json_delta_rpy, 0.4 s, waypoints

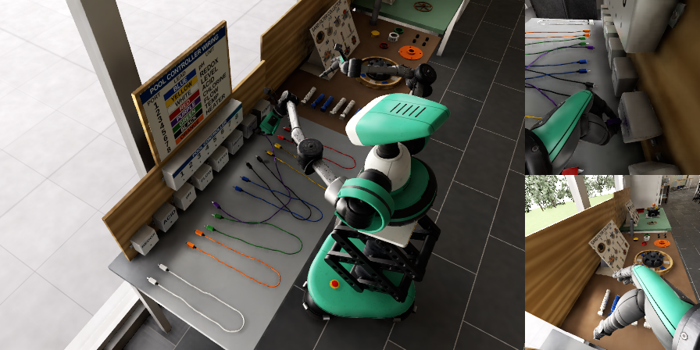R 493 -399 265, 71 1 -71, 0 -100 0, 96, tips 15 -12 123, 21 106 124, 4 106 125, -13 107 122, -28 104 102. L 668 -72 70, 61 -7 -79, 15 -97 20, 0, tips 12 -40 122, 15 -61 126, 6 -45 63, -10 -43 56, -22 -41 51. Base. Camera -14 975 1353, 32 -52 -79, -85 -53 0

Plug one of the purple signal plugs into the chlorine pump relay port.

{"right": {"position": {"x": 2.0, "y": -0.5, "z": -1.4}, "rotation": {"roll": 0.0, "pitch": 0.1, "yaw": 0.0}, "thumb": {"thumb_x": -0.1, "thumb_y": 0.1, "thumb_z": 0.0}, "index": {"index_x": 0.0, "index_y": -0.1, "index_z": 0.0}, "middle": {"middle_x": 0.0, "middle_y": -0.1, "middle_z": 0.0}, "ring": {"ring_x": 0.0, "ring_y": -0.1, "ring_z": 0.0}, "little": {"little_x": 0.0, "little_y": -0.1, "little_z": 0.1}}, "left": {"position": {"x": 5.3, "y": -0.8, "z": -2.1}, "rotation": {"roll": -0.3, "pitch": -0.4, "yaw": -0.4}, "thumb": {"thumb_x": 7.9, "thumb_y": -31.6, "thumb_z": -16.6}, "index": {"index_x": 8.3, "index_y": 40.0, "index_z": -21.6}, "middle": {"middle_x": -0.1, "middle_y": -0.2, "middle_z": 0.6}, "ring": {"ring_x": -0.2, "ring_y": 0.6, "ring_z": -0.4}, "little": {"little_x": 0.3, "little_y": 0.0, "little_z": -0.1}}, "base": {"forward": 0.0, "left": -0.1, "turn_left": 0.0}}
